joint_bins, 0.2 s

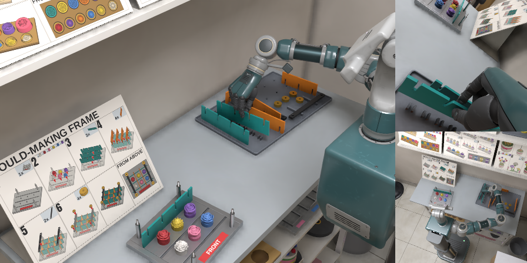R joints 78 57 -78 81 119 -73 -68, 555 -222 84, 0 4 -100, 7 100 4, 0, tips 15 39 124, 16 54 126, 6 44 65, -10 41 58, -22 41 53. Torso joints 667. Base. Camera -220 868 1034, 53 -59 -61, -75 -66 -1

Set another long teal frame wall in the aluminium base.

134 128 132 129 128 121 134 0 128 128 128 128 128 128 128 128 128 128 128 128 128 128 128 128 128 128 128
